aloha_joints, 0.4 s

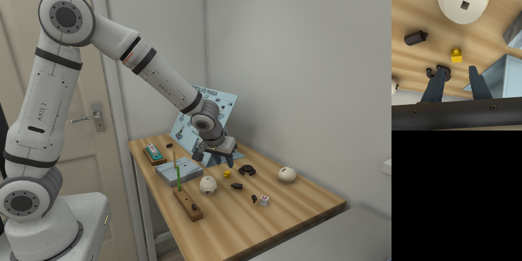R joints -9 19 117 44 27 -75, 577 156 69, 33 37 -87, -74 67 0, 36. Torso joints 427. Camera 408 -517 430, 11 94 -33, 99 -13 -5
[-0.166, 0.331, 2.044, 0.764, 0.463, -1.313, 0.33, 0.427]

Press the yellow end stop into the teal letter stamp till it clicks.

[-0.188, 0.432, 2.023, 0.885, 0.404, -1.437, 0.33, 0.427]
